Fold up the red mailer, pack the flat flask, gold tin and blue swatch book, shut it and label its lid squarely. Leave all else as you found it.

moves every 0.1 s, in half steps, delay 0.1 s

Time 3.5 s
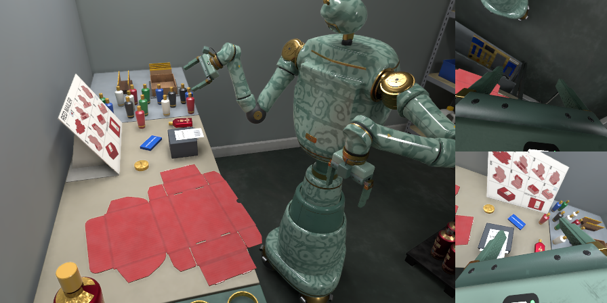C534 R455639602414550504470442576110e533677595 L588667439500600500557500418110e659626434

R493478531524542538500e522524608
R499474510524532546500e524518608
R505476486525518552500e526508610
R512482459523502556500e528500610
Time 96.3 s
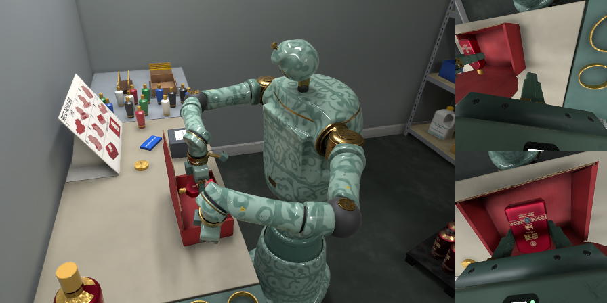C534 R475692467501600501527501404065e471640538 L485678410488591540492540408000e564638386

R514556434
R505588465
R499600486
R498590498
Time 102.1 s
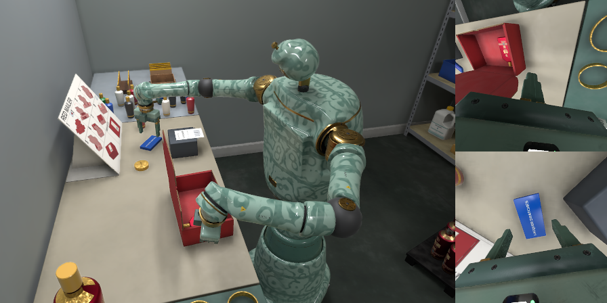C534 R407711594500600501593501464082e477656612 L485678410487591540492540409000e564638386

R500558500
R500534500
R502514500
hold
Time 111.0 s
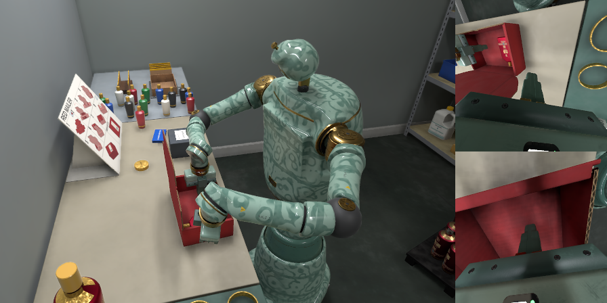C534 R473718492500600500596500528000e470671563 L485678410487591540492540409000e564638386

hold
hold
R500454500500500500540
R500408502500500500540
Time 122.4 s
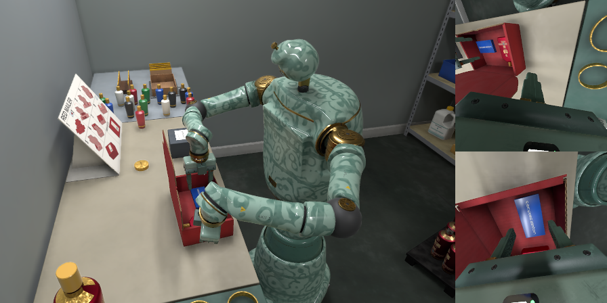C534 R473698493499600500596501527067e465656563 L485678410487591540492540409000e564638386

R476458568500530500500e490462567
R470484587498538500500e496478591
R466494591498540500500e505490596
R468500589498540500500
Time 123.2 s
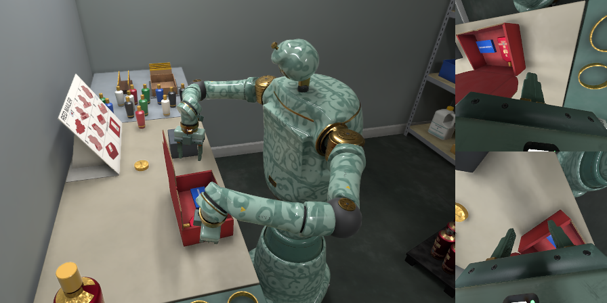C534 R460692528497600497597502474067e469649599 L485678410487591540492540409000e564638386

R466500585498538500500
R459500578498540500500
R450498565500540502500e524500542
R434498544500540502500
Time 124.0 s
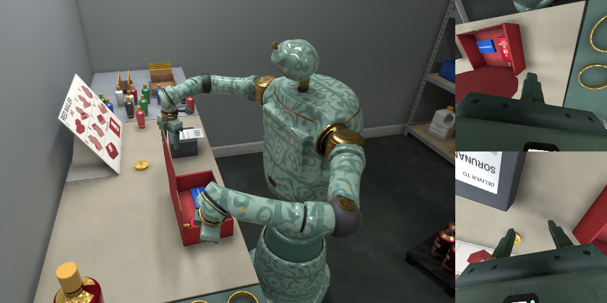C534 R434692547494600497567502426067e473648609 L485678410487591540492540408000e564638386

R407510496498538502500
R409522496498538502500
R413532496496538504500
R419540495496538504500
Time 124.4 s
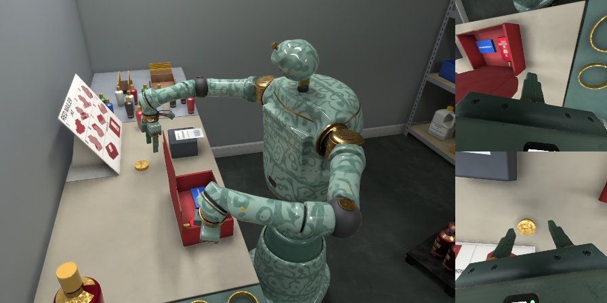C534 R415697547494600498544501410067e469649599 L485678410487591540492540408000e564638386

R427542497498534504500
R453530496500522502500
R478514496500510502500
R494504499
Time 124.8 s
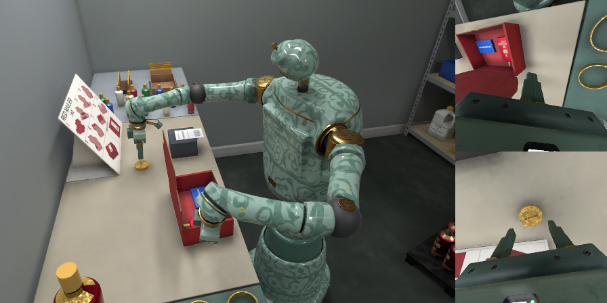C534 R405703547493600499528501404067e466652590 L485678410488591540492540408000e564638386

hold
hold
hold
hold
R504534502500502500514
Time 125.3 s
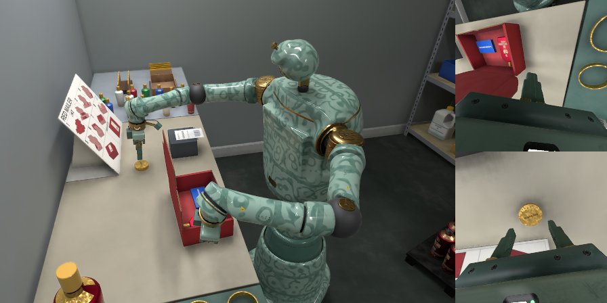C534 R404703547492600498528501404067e466652590 L485678410487591540492540409000e564638386

R504568504
R504578502498500500500
R502558500
R502534500
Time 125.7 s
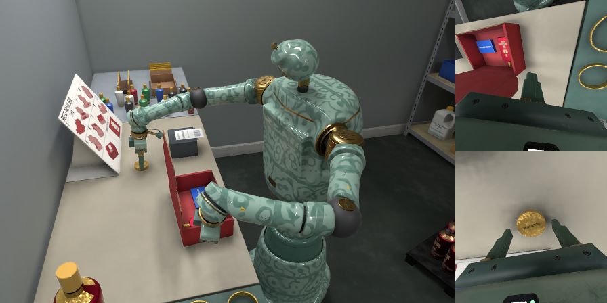C534 R405717547492600498527500404081e468658590 L485678410488591540492540409000e564638386

R502516500
hold
hold
R500498502
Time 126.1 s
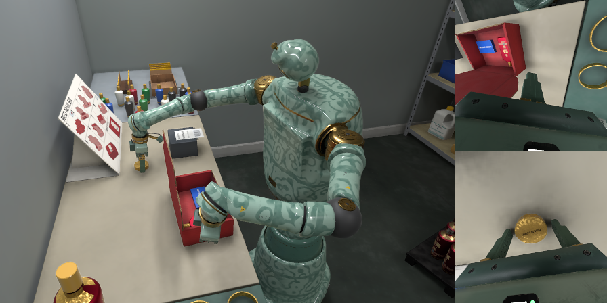C534 R405719547492600498528500404081e468659590 L485678410487591540492540409000e564638386

hold
R500498502500500500496
hold
R502498500500500500496
hold
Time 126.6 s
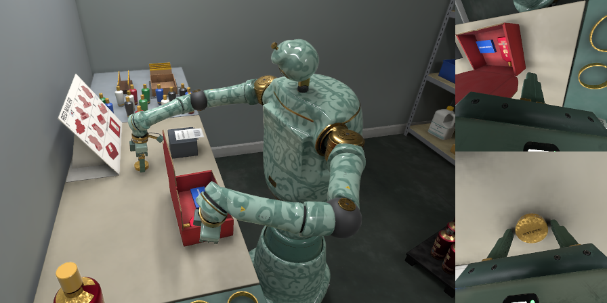C534 R405719547492600498528500404073e468659590 L485678410487591540492540409000e564638386

R502500500500500500496
R500500500
R500500500500500500496
hold
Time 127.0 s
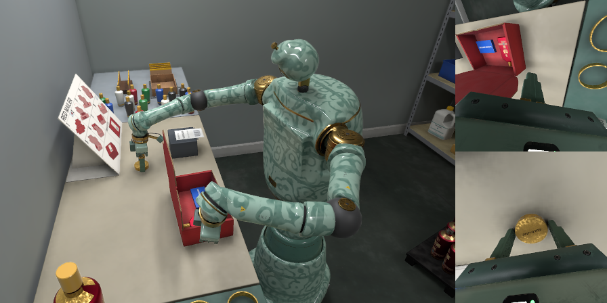C534 R405719547492600498528500404065e468659590 L485678410487591540492540409000e564638386

R502498500500500500496
hold
R500498502500500500496
hold
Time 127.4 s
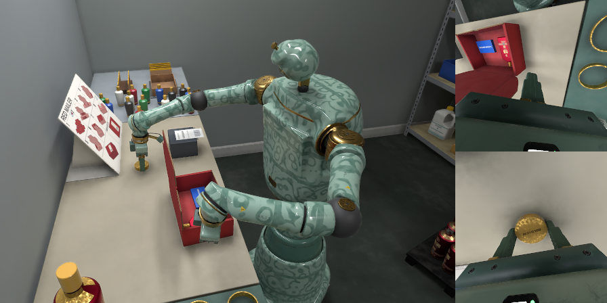C534 R405719547492600498528500404060e468659590 L485678410487591540492540409000e564638386

R500490500500500500496
R502452500
R506412501500500500496
R524394502
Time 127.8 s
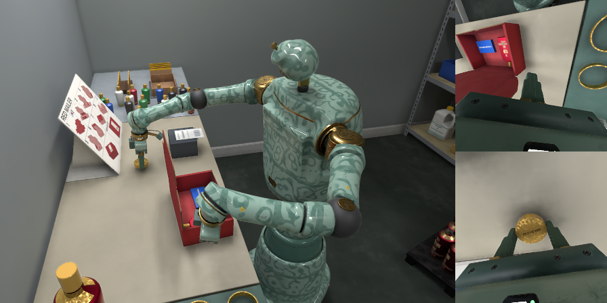C534 R405710547492600498528500404059e467655592 L485678410488591540492540409000e564638386

R546404502502500500505
R574426501
R597450501
R611472502
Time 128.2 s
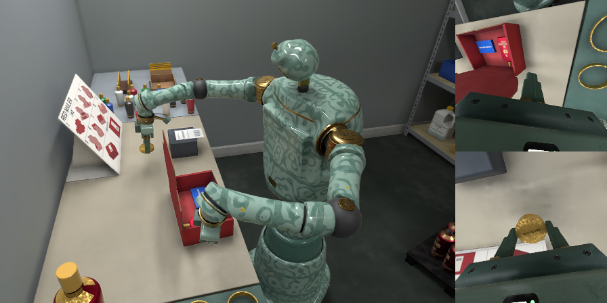C534 R419694547490600498528501404058e470648602 L485678410488591540492540409000e564638386

R615486502
R619496501
R616500495
R604502472
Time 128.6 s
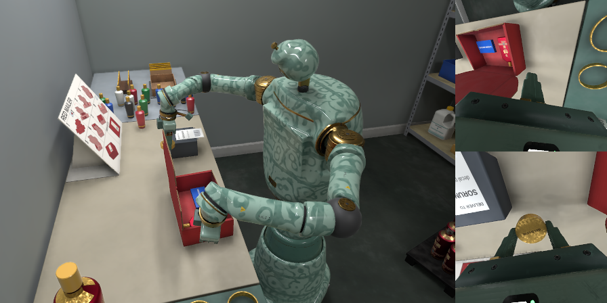C534 R442692547490600499528501404058e475646613 L485678410488591540492540409000e564638386

R585502442
R552500413500500498500
R526500393
R512498386
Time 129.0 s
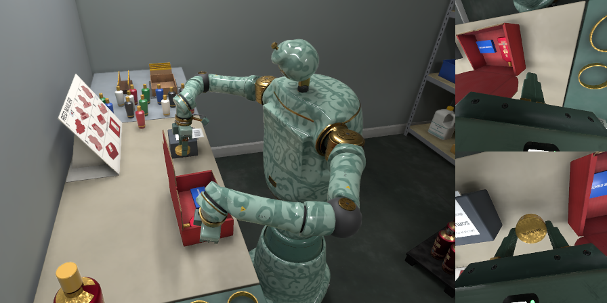C534 R453692531492600499527501404058e469644602 L485678410488591540492540408000e564638386

R510498389
R508498387
R510500385e482504389
R508498385e490506388
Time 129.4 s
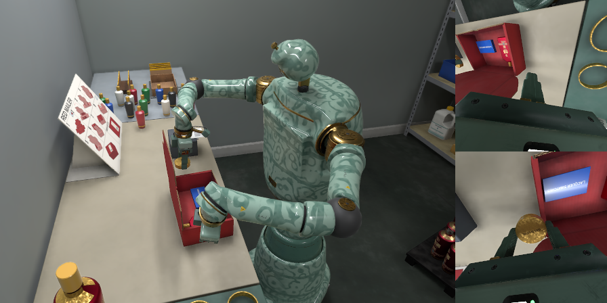C534 R455692508492600499527501404058e463643579 L485678410487591540492540408000e564638386

R508506391
R505540417
R504576451
R502598480
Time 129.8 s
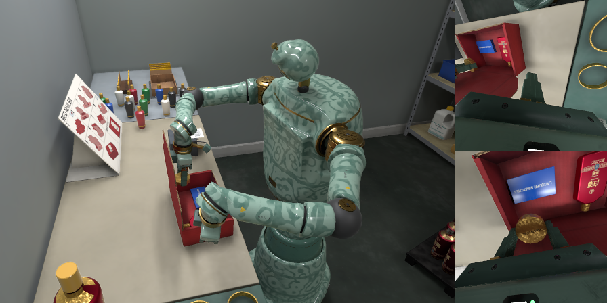C534 R456700490492600499527502404058e464649562 L485678410487591540492540409000e564638386

R499596494
R500580500
R502556500
R502532500
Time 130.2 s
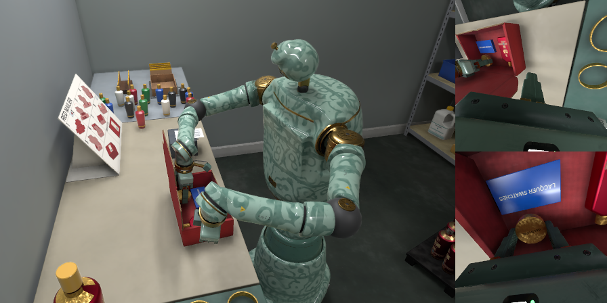C534 R456716489492600499527501404058e466659561 L485678410487591540492540409000e564638386

R500514502498500500500
hold
hold
hold
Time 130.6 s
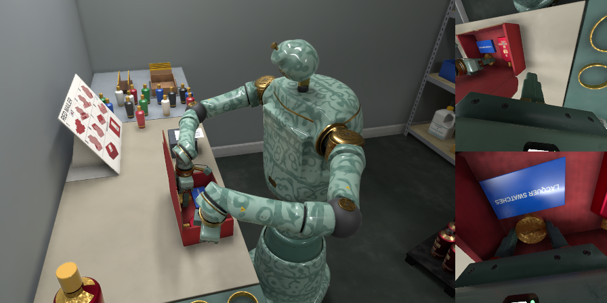C534 R456718490492600498527500404058e466660562 L485678410487591540492540409000e564638386

R500498500500500500510
hold
hold
hold
R502478502
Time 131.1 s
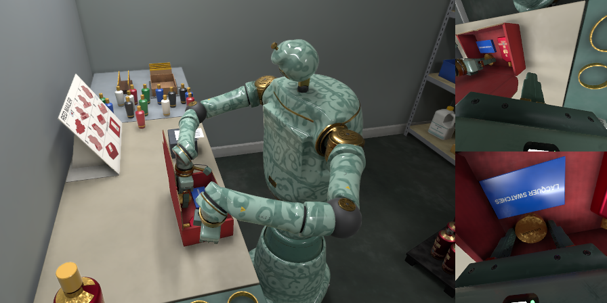C534 R456718489492600498527500404068e466660562 L485678410487591540492540409000e564638386

R504438502
R506408503e488448503
R509398505e490440501
R504406518498496500500
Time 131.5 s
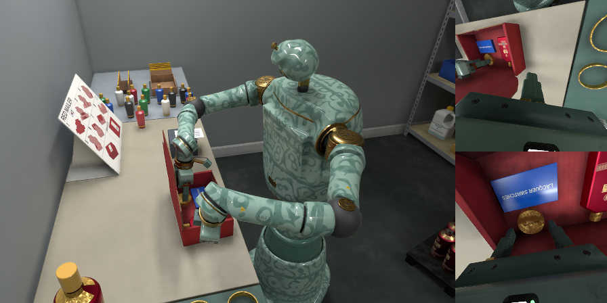C534 R457705490492600498527500404068e464651562 L485678410487591540492540409000e564638386

R496420541492490497500
R490442563485486493500
R483458582481482492500
R482470590477478492500
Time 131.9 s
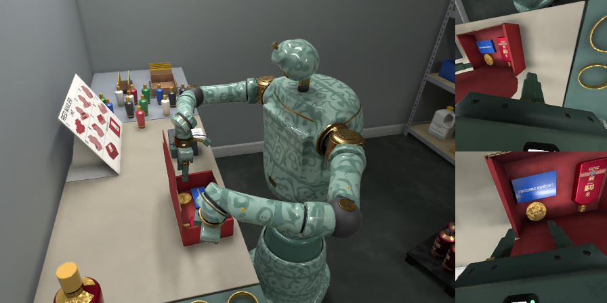C534 R456689499495599489534492406068e464646578 L485678410488591540492540409000e564638386

R482474592477478492500
R482474592477478492500e532520608
R480472592477478492500e539518601
R480474590479480492500
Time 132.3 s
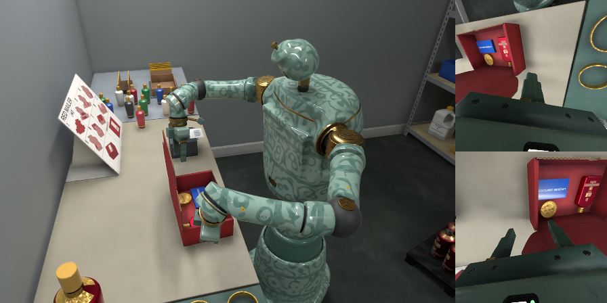C534 R452684518503596472548474416068e470650602 L485678410487591540492540409000e564638386

R484474584479482492500
R488480565483484493500
R493488539
R497496516498496498500
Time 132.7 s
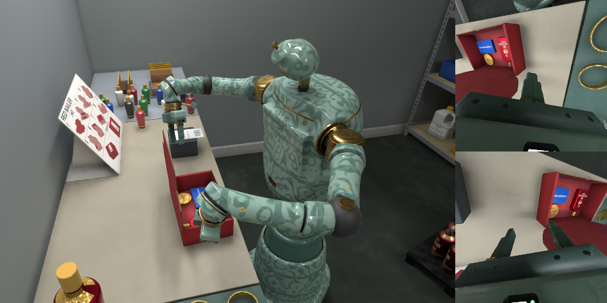C534 R448679533511591460556461427068e477650614 L485678411487591540492540409000e564638386

hold
hold
hold
hold
R478488484488492503460 L474488502509510507500
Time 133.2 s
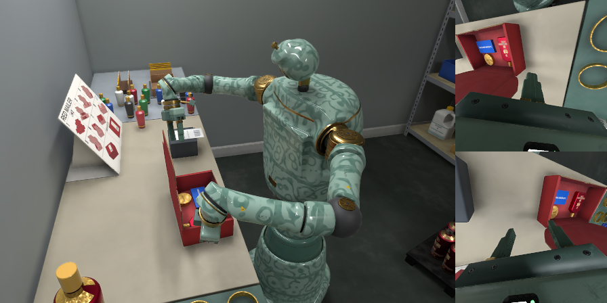C534 R448678534512591460556461427068e477650615 L485678410487591540492540409000e564638386

R457476468478484504460 L446478503517518514500
R444472459472480505460 L428474505522522518500
R442474457472480507472 L426476507520520518500
R449480446481480510500 L427482519512520517500
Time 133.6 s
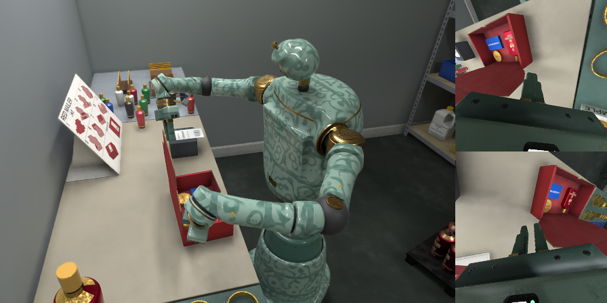C534 R439674528515584448565452440000e473653608 L474674411485584552477548415000e552639391

R460488437489480511500 L433490532503518516500
R492496453 L467496535499512510500
R522500476498496504500 L507498532
R543496492 L533496527
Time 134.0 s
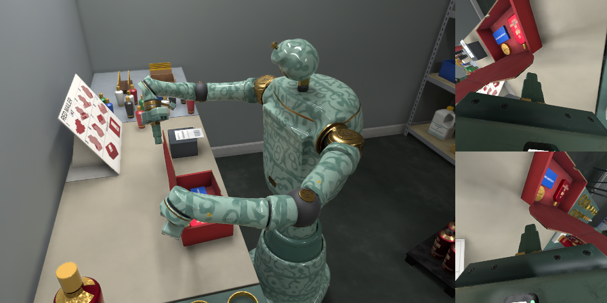C534 R433673518517581444573452452000e469654599 L464672417484581557464549420000e545640395

R548496496 L539496529
R548498496500504498500 L537498529502498500500
R551500491499506494500 L537500537504494496500
R557498483501514488500 L536498547507486489500
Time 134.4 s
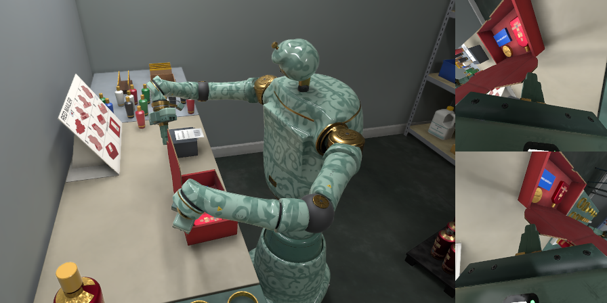C534 R442673518514582445572453449000e472654604 L472672420483582555466547419000e553641390

R560498470502522482500 L532498559509478485500
R549502463502526480500 L521502556508474481500
R541500464502528480500 L517500551508472479500
R535498461504528480500 L509498551506472479500
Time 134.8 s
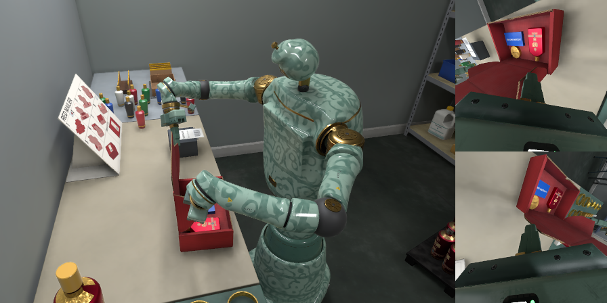C534 R452673513515581444558447438000e471653604 L477672431483581556484554417000e557640389

R525498466504526480500 L502498544506474481500
R496500502504522482500 L498498496507478483500
R466500545503520486500 L495500442505480486500
R451496555503520486500 L485496427505480486500
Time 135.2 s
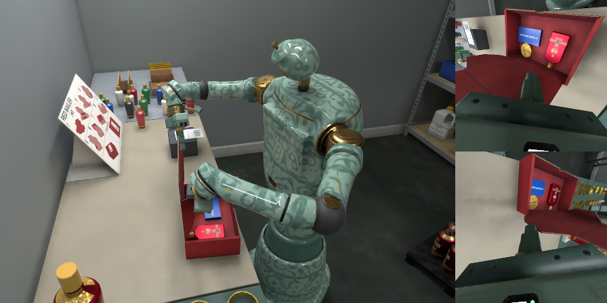C534 R454673510516581444538443427000e471651604 L477672434483581556507558419000e557639389

R449492537505522486500e503494508 L475492442505478486500
R450488507505522486500 L461488469505478486500
R456486484505522486500 L455488488503478486500
R470488483503516490500 L466490499501484490500
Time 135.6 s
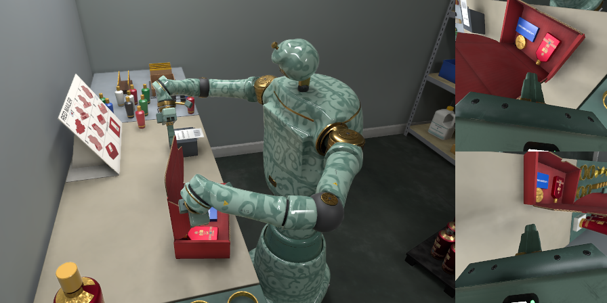C534 R444671515516581444520441421000e470650602 L471670424483580557525559424000e551636392

R487494491502508496500 L484494501
R498496498 L496496502500498498500
R500498500
hold
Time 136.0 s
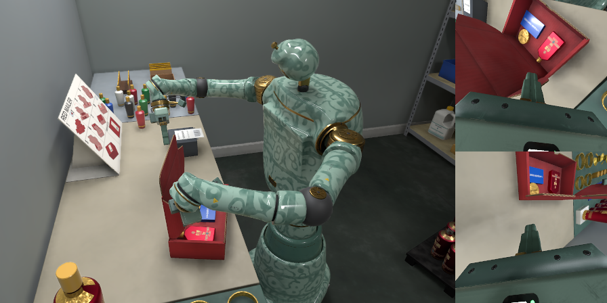C534 R441670514516581444514442420000e469649601 L468669424483581556532558425000e548635393

L502500500
hold
hold
hold
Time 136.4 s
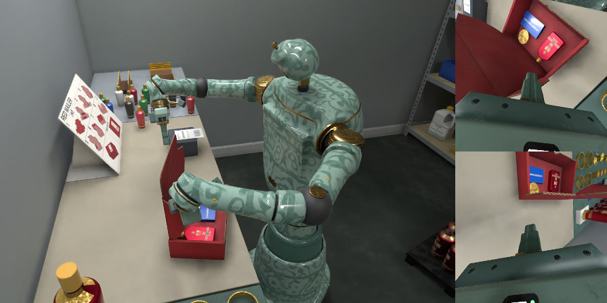C534 R441670514516581444514442420000e469649601 L468669424483581556531558425000e549635393

L502498502
hold
L502498500
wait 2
R539506507504512502500 L515504493496512502500
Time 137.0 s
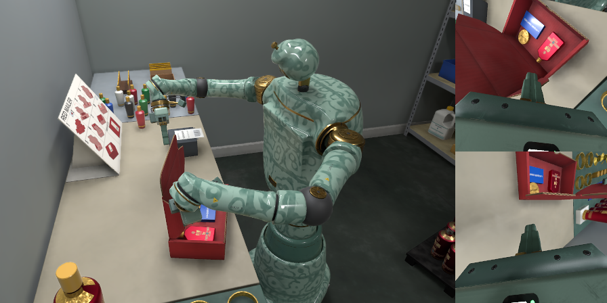C534 R441670514516581444514442420000e469649601 L468669424483581556531558425000e549635393

R577514513509524505500 L531508487490524503500
R598518517511530507500 L539508482488532503500
R600520513511528505500 L539508482488532501500
R593528502514524505500 L534514481486532501500
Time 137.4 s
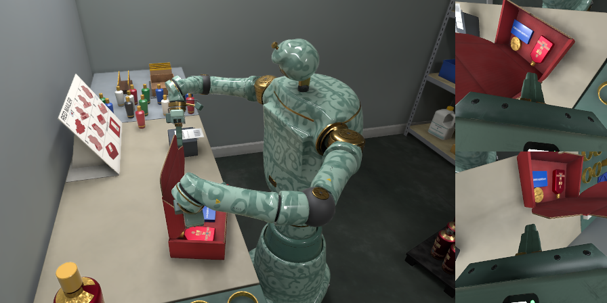C534 R458673516502585448501448415000e474648611 L475671421493585553515553417000e550635392

R587536488518518502500 L534520479484530501500e508492495
R582546472522508500500 L534532475482528502500
R573552461524502500500 L530546473478522502500
R568558454524500498500 L522570474472514501500
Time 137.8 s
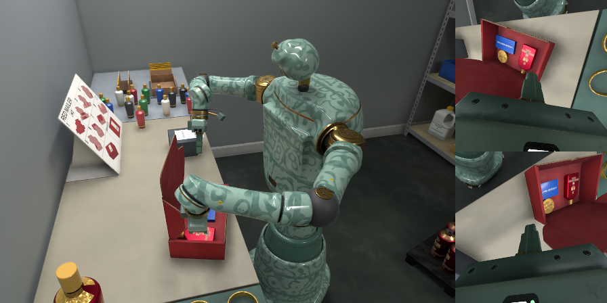C534 R475683511497592462494462408000e469647602 L482678416501591542497542409000e553636391

R562560454522500498500 L514586477470506501500
R547570460520500498500e478528412 L509596487476500502500
R529580463516500499500 L504596498482500502500
R515590467512500499500 L501594508488500501500
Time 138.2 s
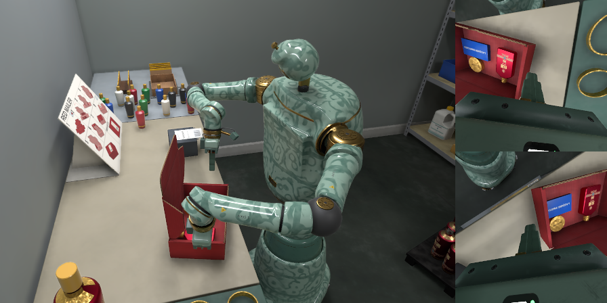C534 R485698502499597476494476403000e465652584 L484697413502597525495525403000e554643390

R509586469508500499500 L499588514490500501500
R506554475504500500500 L501554516
R502520480 L501518516
R499500484 L502498518
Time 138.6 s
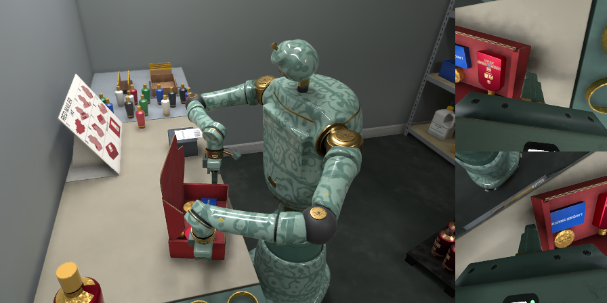C534 R486710497499598480494480402000e465659576 L483709416502598521495521402000e553649391

R497498486 L504498520
R490498501500494500500 L506498522500494500500
R480498518500488500500 L510498525500488500500
R465498533500482500500 L518498539502482502500
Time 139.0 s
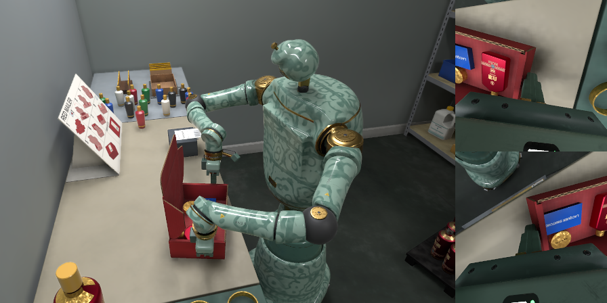C534 R484710497500598480498480402000e465659577 L484709419501598520499520402000e554649391

R456498542498476500500 L523498552502476500500
R448498547498470502500 L526498560502470500500
R444498549500468502500 L526498566502468500500
R444498545500470500500 L524498568502470500500
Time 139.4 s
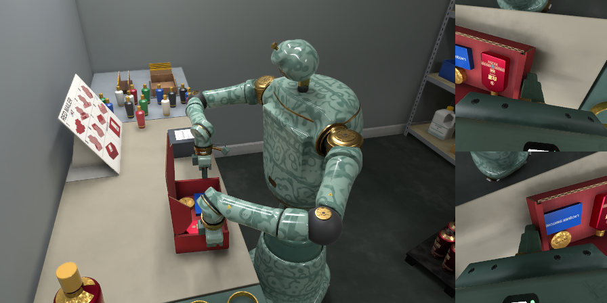C534 R473710506503598481517480403000e467659588 L489709430496598520518520404000e556648389

R447498541498472500500 L522498564502472500500
R459498530498476500500e511506527 L517498553502478500500
R470498523500482500500 L514498539502484500500
R485498515 L508498519502490500500
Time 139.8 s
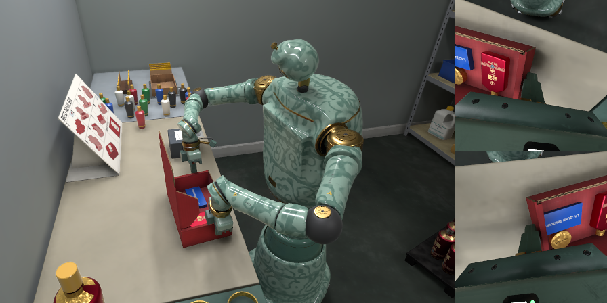C534 R465710513507598481533480408000e469659594 L492709440493598519533520408000e556647390

R491492515 L505498506
R493460517502500502500
R491428513506500503500 L502498498
R499420488512500505500
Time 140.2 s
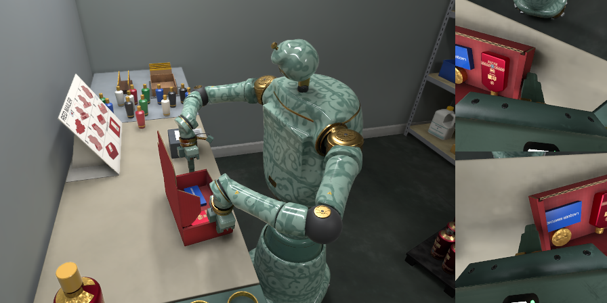C534 R463702516506598483534482408000e468654596 L493709441493598519535520409000e556647390

R508434457519500506500
R520462428521500508500
R522490416519500508500
R523528424514500505500e493504396
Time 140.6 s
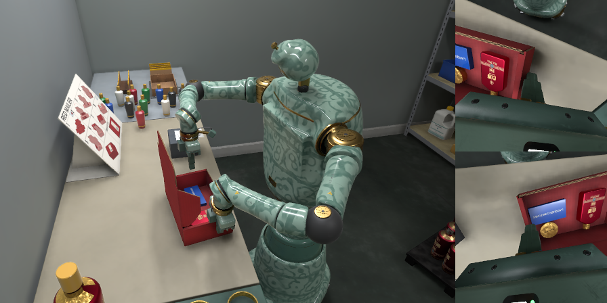C534 R466694503501600496535496406000e463644577 L493709441493598519535521409000e556647390

R517556442508500503500
R511576467504500502500
R505580484
R501560494
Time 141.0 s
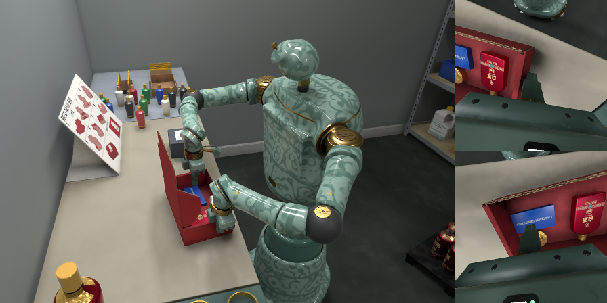C534 R468708495500600502534501406000e464652565 L493709441493598519535521409000e556647390

R502530500
R500508502
hold
hold
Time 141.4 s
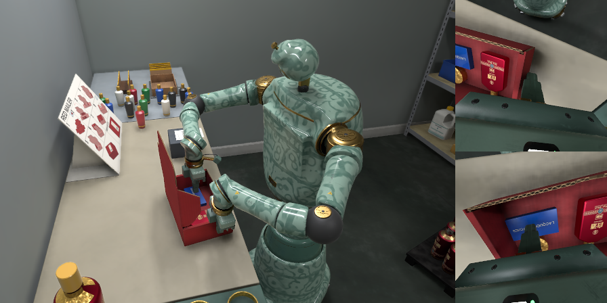C534 R468712495500600501535501406000e465654566 L493709441493598519535521409000e556647390

R502500500
hold
R502500500
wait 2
R500508500
R500516500
R500522500
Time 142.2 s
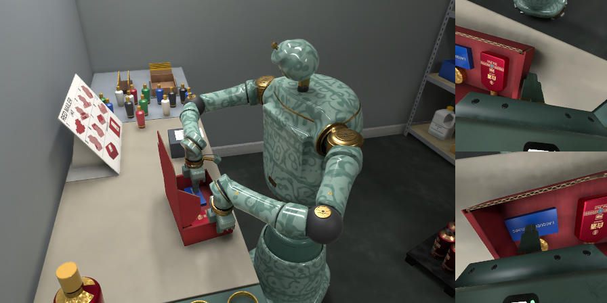C534 R468713495500600501535501406000e465656566 L493709441493598519535521409000e556647390

R498520500498498500500
R500512498
R502504496
R505504488
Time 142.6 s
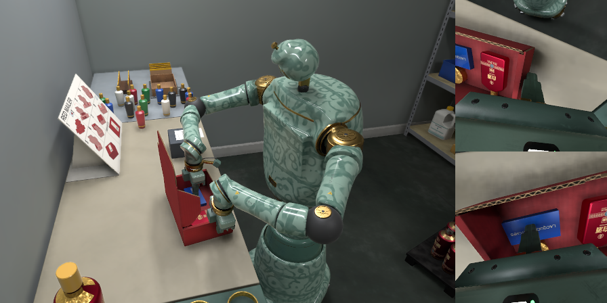C534 R468716495500600500535500406000e465657565 L493709441493598519535521409000e556647390

R508504481 L498500500
R508504479
R508502479
R507498487
